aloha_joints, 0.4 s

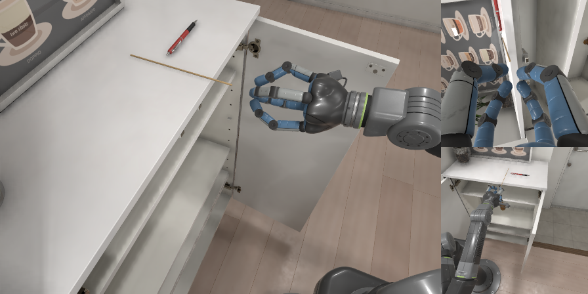R joints -37 -84 -58 142 110 -25 61, 378 -223 1129, 98 0 -18, -11 78 -62, 23, tips 0 -23 146, 16 0 145, 0 16 145, -16 0 145. Camera 286 186 1521, 22 -56 -80, -92 -39 1
[-0.639, -1.465, -1.007, 2.480, 1.928, -0.429, 1.058, 0.15, 0.000, -0.023, 0.146, 0.016, 0.000, 0.145, 0.000, 0.016, 0.145, -0.016, 0.000, 0.145]

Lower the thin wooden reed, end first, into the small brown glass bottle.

[-0.630, -1.458, -1.035, 2.479, 1.924, -0.390, 1.036, 0.10, 0.000, -0.018, 0.146, 0.016, 0.000, 0.145, 0.000, 0.016, 0.145, -0.016, 0.000, 0.145]
